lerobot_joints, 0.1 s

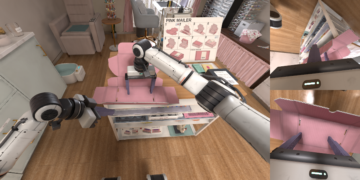R joints 67 6 -60 62 56 -101 46, 557 -54 715, 1 0 -100, -1 100 0, 120. L joints 16 37 -27 131 49 -82 -2, 415 96 736, 37 -50 -79, 80 60 0, 0. Torso joints 215. Base. Head -3 48. Camera 147 -4 1183, 67 -4 -74, -5 -100 0
{"right_j1.pos": 66.6, "right_j2.pos": 6.1, "right_j3.pos": -59.6, "right_j4.pos": 62.1, "right_j5.pos": 55.7, "right_j6.pos": -100.8, "right_j7.pos": 45.8, "right_grip.pos": 94, "left_j1.pos": 16.5, "left_j2.pos": 37.0, "left_j3.pos": -27.2, "left_j4.pos": 131.0, "left_j5.pos": 49.5, "left_j6.pos": -81.6, "left_j7.pos": -2.4, "left_grip.pos": 0, "t1.pos": 215.4, "forward.pos": 0.0, "left.pos": 0.0, "turn_left.pos": 0.0, "pan.pos": -3.0, "tilt.pos": 48.0}

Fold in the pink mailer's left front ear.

{"right_j1.pos": 65.9, "right_j2.pos": 6.2, "right_j3.pos": -59.9, "right_j4.pos": 61.8, "right_j5.pos": 55.6, "right_j6.pos": -100.1, "right_j7.pos": 45.3, "right_grip.pos": 94, "left_j1.pos": 16.0, "left_j2.pos": 40.6, "left_j3.pos": -22.3, "left_j4.pos": 126.6, "left_j5.pos": 56.7, "left_j6.pos": -79.2, "left_j7.pos": -9.8, "left_grip.pos": 0, "t1.pos": 214.1, "forward.pos": 0.2, "left.pos": 0.0, "turn_left.pos": 0.0, "pan.pos": -3.0, "tilt.pos": 48.0}
